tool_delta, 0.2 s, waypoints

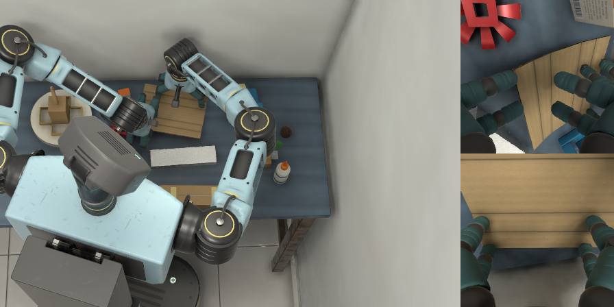R -2 1872 890, 0 100 0, -99 0 15, 104, tips 19 -60 131, 19 60 131, -19 60 131, -19 -60 131. L -90 1862 802, 16 93 32, 24 -35 90, 32, tips 19 23 109, 19 -26 110, -19 -22 108, -19 23 109. Base. Camera 2667, 7 93 36, 100 -7 0

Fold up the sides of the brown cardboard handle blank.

R501500511500501500485t500503501i500497501m500498500r500504501 L499518487487507504484t500500500i500508497m500500500r500500500 B500500500
